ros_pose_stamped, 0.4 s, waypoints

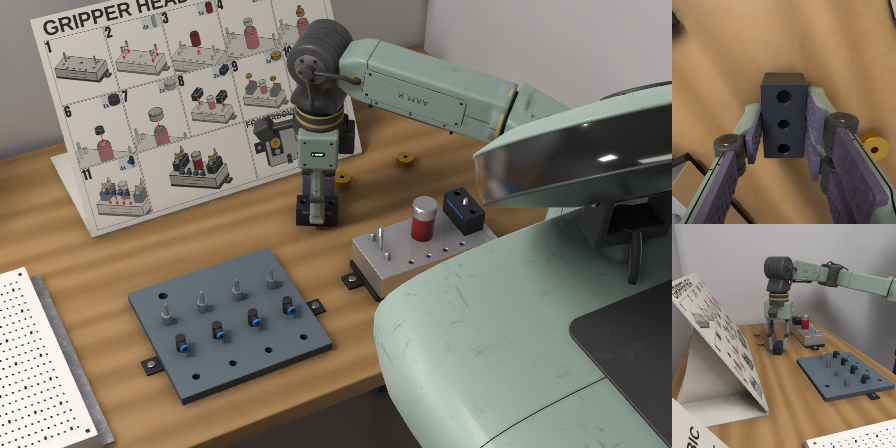R 751 -58 32, 0 0 -100, 88 -48 0, 30. Base. Camera -271 483 1070, 64 -36 -68, -47 -88 3
pose: {position: {x: 0.7512, y: -0.0582, z: 0.0323}, orientation: {x: 0.861, y: 0.508, z: 0.000, w: 0.001}}
gripper: {position: 0.0298}
base: {forward: 0.0000, left: 0.0000, turn_left: 0.000}

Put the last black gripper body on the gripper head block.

pose: {position: {x: 0.7511, y: -0.0583, z: 0.0323}, orientation: {x: 0.861, y: 0.509, z: 0.000, w: 0.001}}
gripper: {position: 0.0002}
base: {forward: 0.0000, left: 0.0001, turn_left: 0.000}
